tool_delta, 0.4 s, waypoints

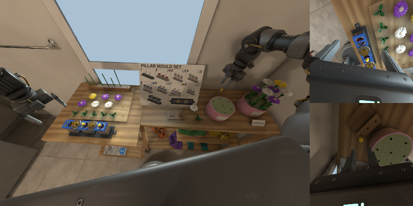R 471 487 516, -2 100 2, 40 2 -91, 28. L -515 447 265, 0 100 0, 59 0 80, 110. Base. Head -11 54. Camera 649, 0 81 59, 100 0 0

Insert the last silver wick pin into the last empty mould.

R514501528500502500500 L500500500 B500500500
